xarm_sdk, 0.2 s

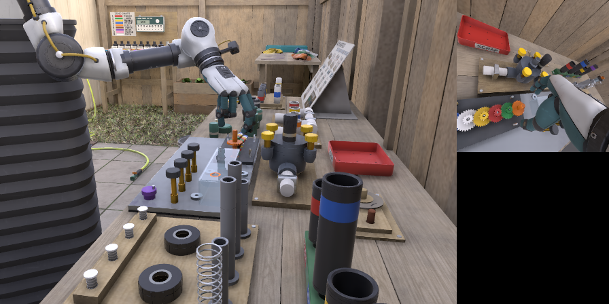R 458 -424 107, 1 -2 -100, 36 -93 2, 68, tips 15 5 125, 24 88 125, 6 88 126, -10 40 66, -21 39 60. Base. Camera 127 -1180 326, 36 87 -33, 92 -38 0
arm.set_servo_cartesian([458.2, -423.9, 106.6, 178.7, 0.0, 21.3])
arm.set_gripper_position(606)
arm.move_thumb(14.7, 5.0, 124.6)
arm.move_index(23.9, 88.5, 125.4)
arm.move_middle(6.0, 88.5, 125.6)
arm.move_ring(-9.7, 40.0, 65.7)
arm.move_little(-21.5, 39.1, 59.6)
base.move(0.0, 0.0, 0.0)

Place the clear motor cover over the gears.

arm.set_servo_cartesian([431.5, -464.1, 112.4, 179.3, 0.2, 33.0])
arm.move_thumb(14.7, 5.1, 124.7)
arm.move_index(23.9, 88.7, 125.4)
arm.move_middle(5.9, 88.7, 125.7)
arm.move_ring(-9.7, 40.0, 65.8)
arm.move_little(-21.3, 39.1, 59.6)
